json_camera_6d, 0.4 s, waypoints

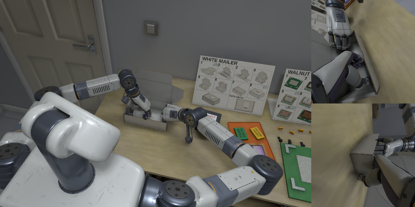R 74 59 1142, 6 -1 100, -99 -9 6, 3, tips 16 40 122, 20 59 124, 4 58 124, -13 57 121, -28 58 109. L -88 68 1127, -31 68 66, -94 -30 -14, 44, tips 15 -18 124, 21 -76 125, 4 -76 125, -12 -77 122, -27 -79 109. Base. Camera 894, 2 -69 -72
{"right": {"position": [0.074, 0.059, 1.142], "rotation": [-0.094, 0.995, 0.017, -0.993, -0.095, 0.063], "gripper": 0.003, "thumb": [0.016, 0.040, 0.122], "index": [0.020, 0.059, 0.124], "middle": [0.004, 0.058, 0.124], "ring": [-0.013, 0.057, 0.121], "little": [-0.028, 0.058, 0.109]}, "left": {"position": [-0.088, 0.068, 1.127], "rotation": [-0.100, 0.671, -0.735, -0.944, -0.298, -0.143], "gripper": 0.044, "thumb": [0.015, -0.018, 0.124], "index": [0.021, -0.076, 0.125], "middle": [0.004, -0.076, 0.125], "ring": [-0.012, -0.077, 0.122], "little": [-0.027, -0.079, 0.109]}, "base": [0.000, 0.000, 0.000]}

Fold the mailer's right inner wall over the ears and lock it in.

{"right": {"position": [0.074, 0.065, 1.146], "rotation": [-0.097, 0.995, 0.012, -0.993, -0.097, 0.070], "gripper": 0.000, "thumb": [0.017, 0.050, 0.119], "index": [0.020, 0.052, 0.122], "middle": [0.005, 0.056, 0.123], "ring": [-0.012, 0.055, 0.120], "little": [-0.027, 0.057, 0.109]}, "left": {"position": [-0.089, 0.068, 1.128], "rotation": [-0.093, 0.674, -0.732, -0.948, -0.286, -0.142], "gripper": 0.043, "thumb": [0.015, -0.017, 0.124], "index": [0.021, -0.076, 0.125], "middle": [0.004, -0.078, 0.125], "ring": [-0.013, -0.076, 0.122], "little": [-0.027, -0.079, 0.109]}, "base": [0.000, -0.012, 0.000]}
